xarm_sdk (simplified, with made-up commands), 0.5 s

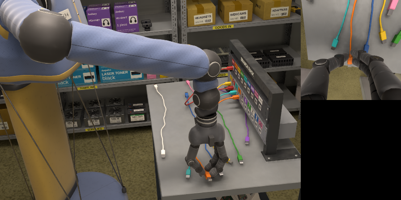R 782 -451 40, 2 -3 -100, 90 43 0, 6, tips 0 -17 176, 15 7 178, -15 14 178. Base. Camera 882 -1335 802, -26 83 -49, 96 25 -7
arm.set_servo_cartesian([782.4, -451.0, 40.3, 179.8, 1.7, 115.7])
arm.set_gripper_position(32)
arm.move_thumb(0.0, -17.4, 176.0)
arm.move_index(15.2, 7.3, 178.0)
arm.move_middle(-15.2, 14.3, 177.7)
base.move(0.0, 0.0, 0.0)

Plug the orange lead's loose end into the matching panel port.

arm.set_servo_cartesian([753.5, -392.3, 123.4, 178.6, 1.7, 125.1])
arm.set_gripper_position(0)
arm.move_thumb(0.0, -7.8, 172.6)
arm.move_index(15.2, -1.5, 174.1)
arm.move_middle(-15.2, 6.6, 174.7)
base.move(-0.1, 0.0, 0.0)
